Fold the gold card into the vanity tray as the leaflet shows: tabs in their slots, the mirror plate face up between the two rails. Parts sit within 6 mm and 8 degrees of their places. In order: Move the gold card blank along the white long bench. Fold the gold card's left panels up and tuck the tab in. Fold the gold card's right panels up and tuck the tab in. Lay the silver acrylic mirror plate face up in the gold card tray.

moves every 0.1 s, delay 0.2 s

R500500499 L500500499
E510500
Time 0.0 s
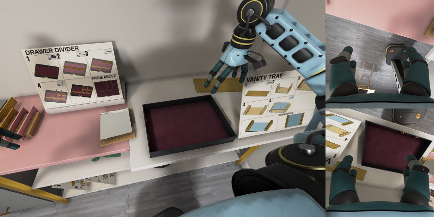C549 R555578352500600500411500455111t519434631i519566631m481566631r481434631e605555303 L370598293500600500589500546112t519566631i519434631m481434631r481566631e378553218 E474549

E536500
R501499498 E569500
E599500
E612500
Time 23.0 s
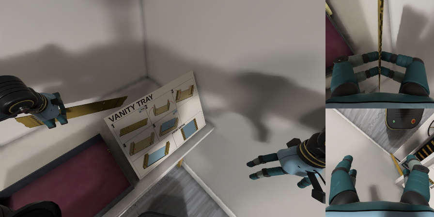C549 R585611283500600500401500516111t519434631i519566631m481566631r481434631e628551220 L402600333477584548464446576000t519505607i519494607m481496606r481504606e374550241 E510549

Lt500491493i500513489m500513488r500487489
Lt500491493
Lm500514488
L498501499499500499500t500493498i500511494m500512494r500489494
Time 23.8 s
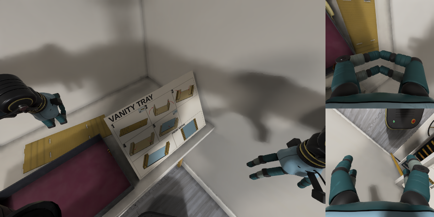C549 R585611283500600500401500516111t519434631i519566631m481566631r481434631e628551220 L401601333479587545463450578010t519515621i519488619m481488619r481512619e374550242 E510549

L485517501489498495500t500521502i500476503m500476503r500524503
L485517501489498495500m500488500
L485517501489498494500t500503500m500495500r500506500
L486518500489498494500i500498500
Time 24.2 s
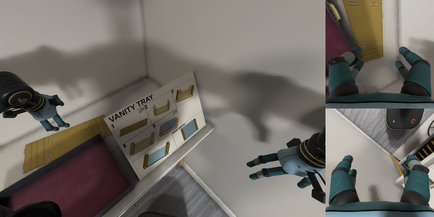C549 R585611283500600500401500516111t519434631i519566631m481566631r481434631e628551220 L396608333484594532457465583088t519553631i519449631m481449631r481551632e374550245 E510549

L486518500489498494500m500499500
L486519501489497495500
L485520501489497495500
L485523502490498495500
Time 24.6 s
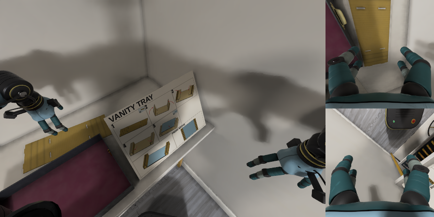C549 R585611283500600500401500516111t519434631i519566631m481566631r481434631e628551220 L392614333490597520453478586088t519552631i519448631m481448631r481552631e375551250 E510549

L485526501490498494500
L486529501490498495500
L488531501491498495500
L491533500493498497500
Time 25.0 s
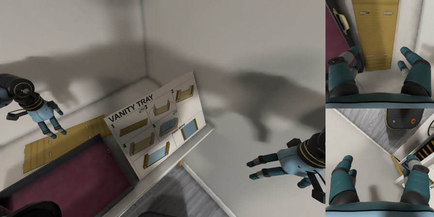C549 R585611283500600500401500516111t519434631i519566631m481566631r481434631e628550220 L387623334497600507450492586088t519552631i519448631m481448631r481553631e375552256 E510549

L494535500496499498500
L497535499498499499500
L499536499
L500532499500500500500
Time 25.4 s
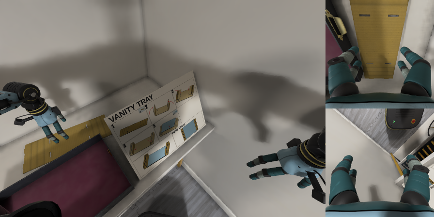C549 R585611283500600500401500516111t519434631i519566631m481566631r481434631e628550220 L384635334500600500449500586088t519552631i519448631m481448631r481552631e377554262 E510549

L500525498
L500516498
hold
hold
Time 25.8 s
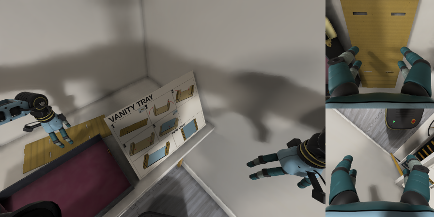C549 R585611283500600500401500516111t519434631i519566631m481566631r481434631e628550220 L384645334500600499449501586088t519552631i519448631m481447631r481552631e378556265 E510549

hold
hold
L501506499
L502512498
L502516498
